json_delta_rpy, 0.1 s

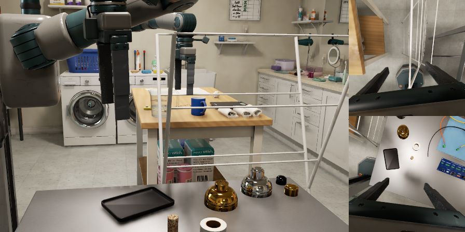R 229 -666 292, 3 3 -100, 5 -100 -3, 123. L 602 -26 215, 0 0 -100, 0 -100 0, 128. Camera 133 -1308 418, 31 92 -22, 95 -32 1

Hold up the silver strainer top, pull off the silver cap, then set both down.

{"right": {"position": {"x": 15.1, "y": 1.5, "z": -7.5}, "rotation": {"roll": 1.4, "pitch": -2.1, "yaw": 3.3}}}
